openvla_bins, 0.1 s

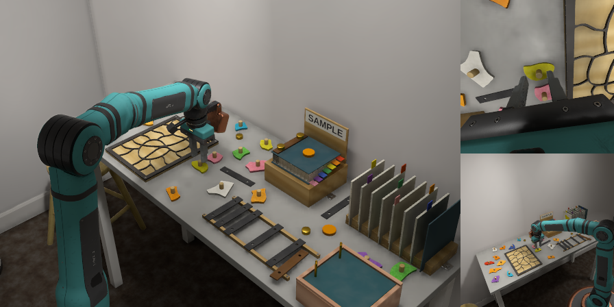R -98 5 1993, 4 82 58, -70 -39 60, 36. Base. Camera 1212, -4 -81 -58

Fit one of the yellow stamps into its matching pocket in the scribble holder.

128 128 128 128 128 128 84 128 128 128
